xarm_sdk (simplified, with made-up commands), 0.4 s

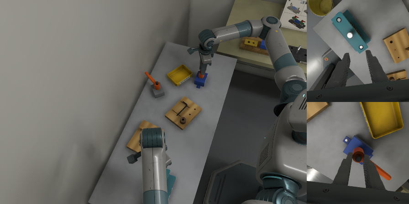R 515 -434 105, 0 0 -100, 48 -88 0, 27. L 519 241 320, 0 0 -100, 87 -50 0, 40. Camera 345 535 1370, 24 -46 -86, -93 -37 -6
right.set_servo_cartesian([515.1, -433.7, 105.0, -179.8, 0.0, 28.6])
right.set_gripper_position(179)
left.set_servo_cartesian([519.0, 241.0, 320.5, -179.9, 0.0, 60.2])
left.set_gripper_position(265)

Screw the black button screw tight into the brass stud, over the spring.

right.set_servo_cartesian([515.2, -433.8, 104.7, -179.8, 0.1, 5.6])
right.set_gripper_position(0)
left.set_servo_cartesian([518.8, 241.1, 320.5, -179.9, 0.0, 60.2])
